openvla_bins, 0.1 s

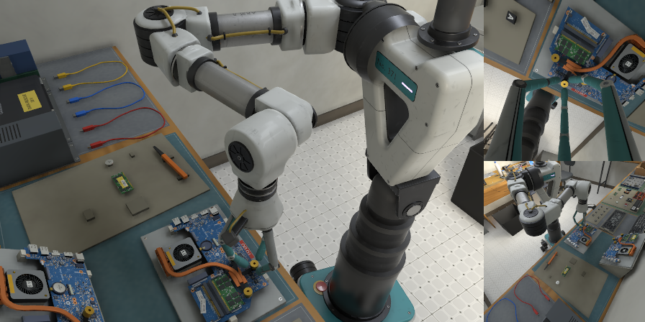R 24 191 751, 0 74 68, -49 -59 64, 21, tips 0 -17 200, 15 8 199, -14 8 199. Base. Camera 694, 0 -74 -68

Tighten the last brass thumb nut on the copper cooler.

128 128 128 128 128 128 30 128 128 128 128 128 128 128 128 128 128 128 128
